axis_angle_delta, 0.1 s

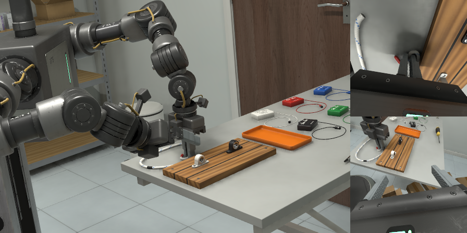R 495 -391 154, 48 70 -53, 88 -38 30, 110. L 498 -91 12, 0 0 -100, 68 -74 0, 7. Camera 659 -1640 620, -12 95 -30, 99 9 -10

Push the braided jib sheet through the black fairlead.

right position: 0.0 0.0 0.0
left position: 0.1 0.0 0.6; rotation: -0.56 -0.59 -0.58 0.9; gripper: 0.0
